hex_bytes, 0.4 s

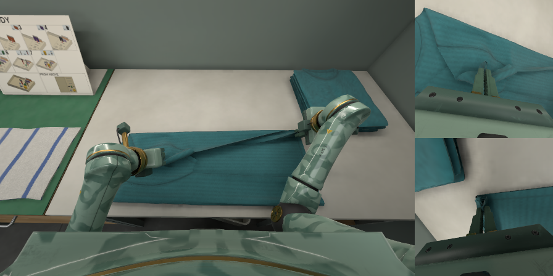R 336 509 339, 0 93 36, -1 36 -93, 5. L -153 485 235, 20 84 51, 97 -24 0, 4. Base. Head 0 58. Camera 1354, 0 85 53, 100 0 0

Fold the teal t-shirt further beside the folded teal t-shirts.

7FD83D84289D7F4807F056EC7BF88C7C47E97D0F1B800800800800800
